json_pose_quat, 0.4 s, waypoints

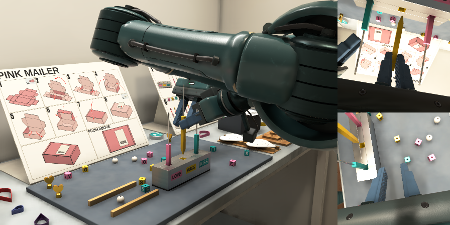R 493 -77 124, -1 56 -83, 100 1 0, 25. L 411 11 153, 86 1 -51, 0 100 1, 8. Base. Camera -101 686 370, 63 -75 -22, -76 -65 1
{"right": {"position": [0.493, -0.077, 0.124], "rotation": [0.208, -0.674, -0.679, -0.205], "gripper": 0.025}, "left": {"position": [0.411, 0.011, 0.153], "rotation": [0.497, 0.000, 0.868, 0.004], "gripper": 0.008}, "base": [0.000, 0.000, 0.000]}

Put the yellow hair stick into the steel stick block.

{"left": {"position": [0.411, 0.010, 0.146], "rotation": [0.504, -0.006, 0.863, 0.003], "gripper": 0.005}}
